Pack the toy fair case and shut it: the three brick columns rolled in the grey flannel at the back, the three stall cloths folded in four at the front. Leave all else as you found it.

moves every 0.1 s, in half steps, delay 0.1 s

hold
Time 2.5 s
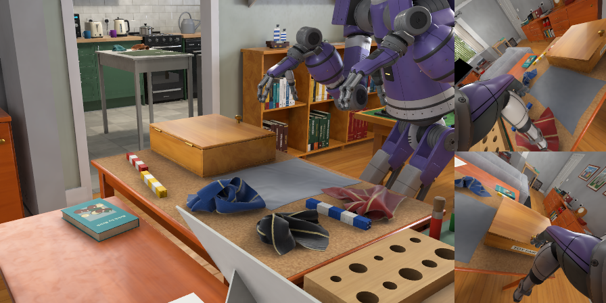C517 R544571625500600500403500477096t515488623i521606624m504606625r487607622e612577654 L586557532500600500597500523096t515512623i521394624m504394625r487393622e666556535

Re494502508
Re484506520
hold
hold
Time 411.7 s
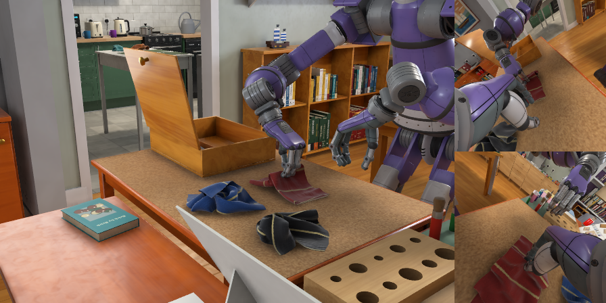C517 R541603532500600501567500425000t514537625i521549625m502548625r487547622e544549617 L574585500500600500570500428031t515476625i521430625m504430625r487430622e660551485

R502492501
R502482501
R501472503
R501466503
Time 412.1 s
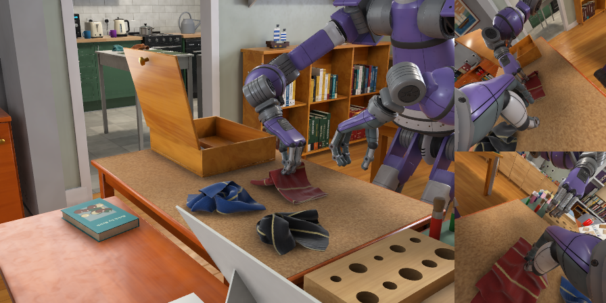C517 R541599532500600501567500425000t514537625i521549625m502548625r487547622e543548617 L574585500500600500569500428031t515476625i521430625m504430625r487430622e660551485

R501462503
R501460503
R501460503
R501462503
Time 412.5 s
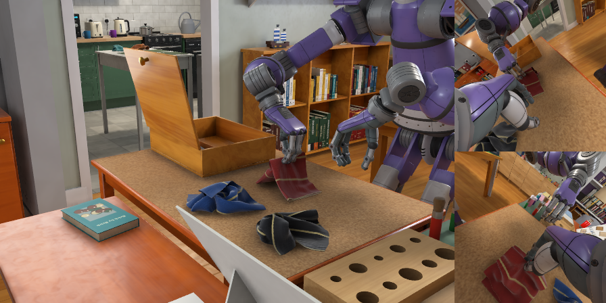C517 R541591533500600500567500425000t514537625i521549625m502548625r487547622e542545619 L574585500500600500570500428031t515476625i521430625m504430625r487430622e660551485

R501462503
R501462503
R502460504
R501460503
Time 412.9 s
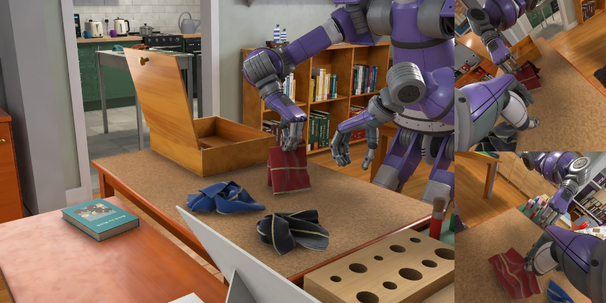C517 R542583533500600500567500425000t514537625i521549625m502548625r487547622e540542620 L574585500500600500569500428031t515476625i521430625m504430625r487430622e660551485

R501462503e489480505
R501464503498498499500
R501468503
R501478503500500500500
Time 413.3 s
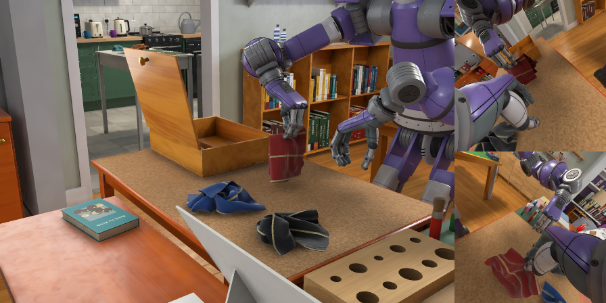C517 R542576534500600500567500426000t514537625i521549625m502548625r487547622e538539620 L574585500500600500569500428031t515476625i521430625m504430625r487430622e660551485

R500488500
hold
hold
hold
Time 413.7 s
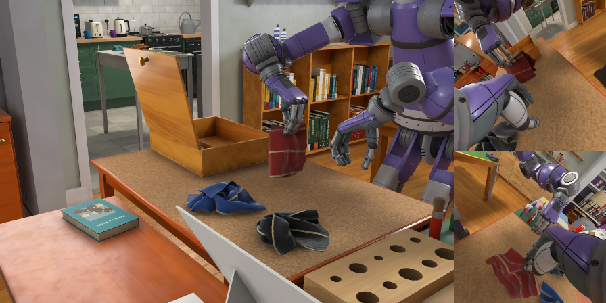C517 R542574534500600500567500426000t514537625i521549625m502548625r487547622e538538620 L574585500500600500570500428031t515476625i521430625m504430625r487430622e660551485

hold
hold
hold
hold
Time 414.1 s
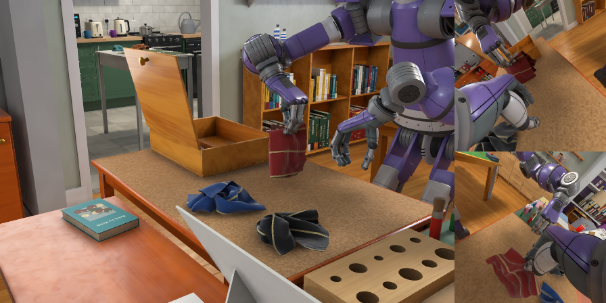C517 R542574534500600500567500426000t514537625i521549625m502548625r487547622e538538620 L574585500500600500569500428031t515476625i521430625m504430625r487430622e660551485

hold
hold
hold
hold
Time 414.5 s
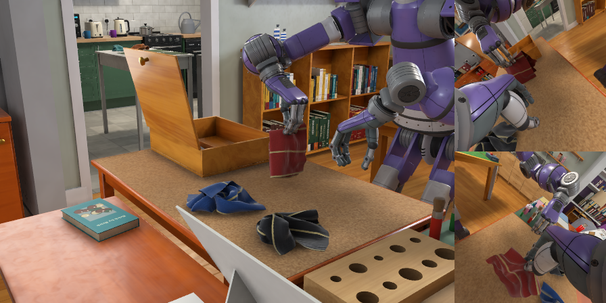C517 R542574534500600500567500426000t514537625i521549625m502548625r487547622e538538620 L574585500500600500569500428031t515476625i521430625m504430625r487430622e660551485

hold
hold
hold
hold
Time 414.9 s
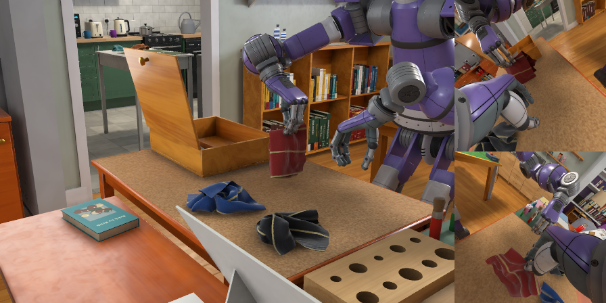C517 R542574534500600500567500426000t514537625i521549625m502548625r487547622e538538620 L574585500500600500569500428031t515476625i521430625m504430625r487430622e660551485

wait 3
R504502493
R510504485
R517506475
R521508468
R523510465
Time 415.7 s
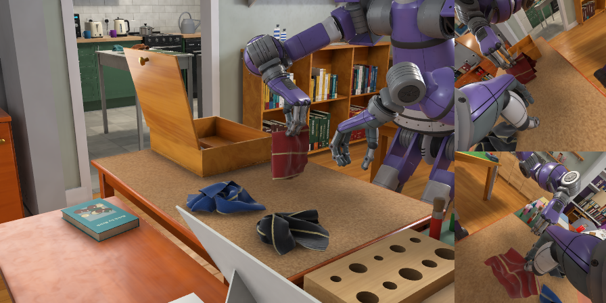C517 R544575530500600500567500426000t514537625i521549625m502548625r487547622e539539616 L574585500500600500570500428031t515476625i521430625m504430625r487430622e660551485

R525512466
R523514469
R517516475
R510520485
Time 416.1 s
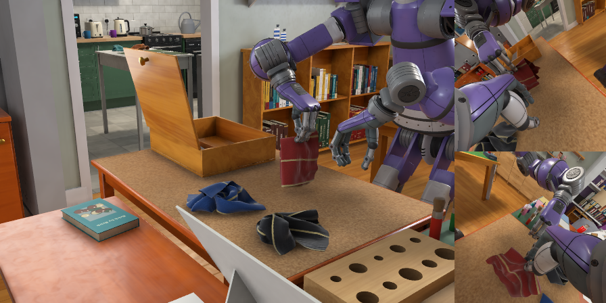C517 R549578524500600500567500426000t514537625i521549625m502548625r487547622e541541610 L574585500500600500569500428031t515476625i521430625m504430625r487430622e660551485

R503526495
R496532507
R490536515
R487536520
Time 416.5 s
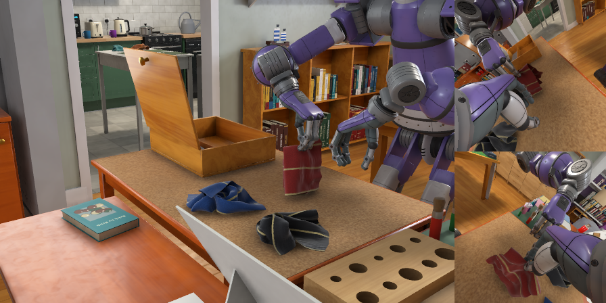C517 R549583523500600500567500426000t514537625i521549625m502548625r487547622e542543611 L574585500500600500569500428031t515476625i521430625m504430625r487430622e660551485

R486534522
R484530523
R482530527
R482528527
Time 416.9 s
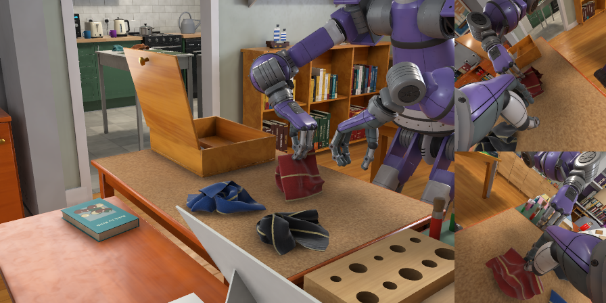C517 R546590528500600500567500426000t514537625i521549625m502548625r487547622e542546616 L574585500500600500570500428031t515476625i521430625m504430625r487430622e660551485

R482528527
R481526526
R481526528
R480524530e496500524
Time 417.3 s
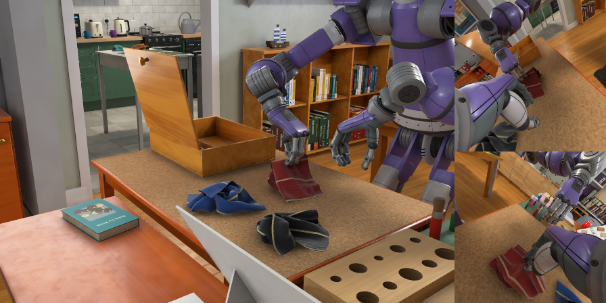C517 R542596533500600500567500426000t514537625i521549625m502548625r487547622e543548620 L574585500500600500570500428031t515476625i521430625m504430625r487430622e660551485

R479522532
R479520532
R478522533
R479520532
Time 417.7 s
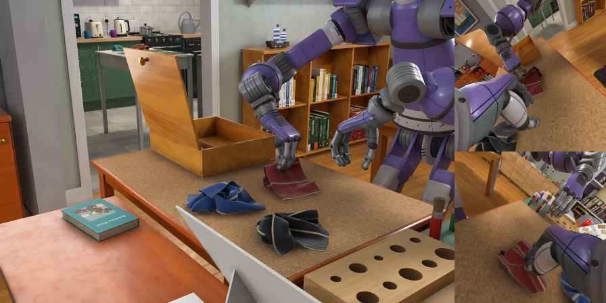C517 R538601540500600500567500426000t514537625i521549625m502548625r487547622e543548625 L574585500500600500569500428031t515476625i521430625m504430625r487430622e660551485

R480518530
R483516525
R488514518
R493508510
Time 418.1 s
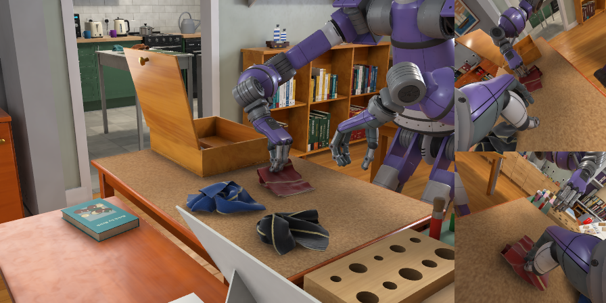C517 R534604546500600500567500426000t514537625i521549625m502548625r487547622e543549629 L574585500500600500570500428031t515476625i521430625m504430625r487430622e660551485

hold
hold
hold
R501500498t505530487i498484493m502494497r500502500
R501502498t503514494i500501499m501505499r500509501
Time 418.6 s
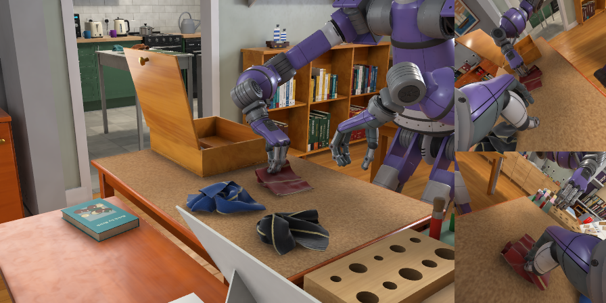C517 R534605546500600500567500426000t514537625i521548625m503549625r487547622e543549629 L574585500500600500570500428031t515476625i521430625m504430625r487430622e660551485

Rt502495499i500514501m501516501r499521502
R500502500t501487500i500519501m500520501r500516500
Rt501483501i499521500m501517501r501509499
Rt500489501i500511499m501508500r501506499
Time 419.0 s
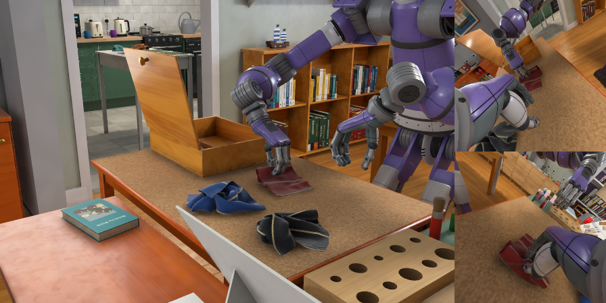C517 R534605546500600500567500426024t515528624i521566626m503567626r487565622e543549629 L574585500500600500569500428031t515476625i521430625m504430625r487430622e660551485

Ri500503499
hold
Rt500501500r500502500
Rt500501500
hold
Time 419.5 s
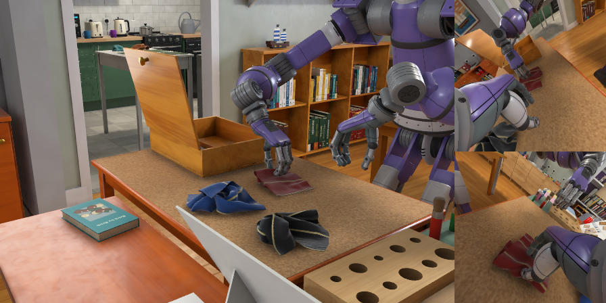C517 R534605546500600500567500426030t515524624i521569625m504570626r488570622e543549629 L574585500500600500569500428031t515476625i521430625m504430625r487430622e660551485

hold
R500492500 L502498497
R501484498 L506496492
R501472498 L509492487
R501466498 L510492485498500499500
R502468497499506502500 L510492485
